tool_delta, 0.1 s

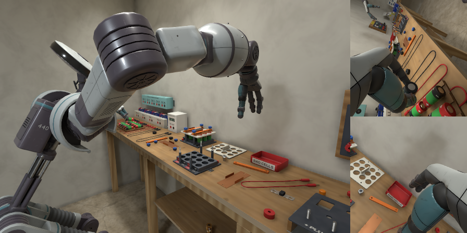R 304 152 787, 0 100 0, 70 0 72, 119, tips 21 -14 152, 30 130 154, 6 130 155. L -440 344 1639, 49 84 24, -59 11 80, 10, tips 22 -40 153, 23 -84 154, 8 -56 79. Base. Camera 464, -1 20 98, 100 3 0

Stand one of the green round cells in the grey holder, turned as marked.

R500500500500500500500 L500435500500512498490t504463484i506535487m500500500
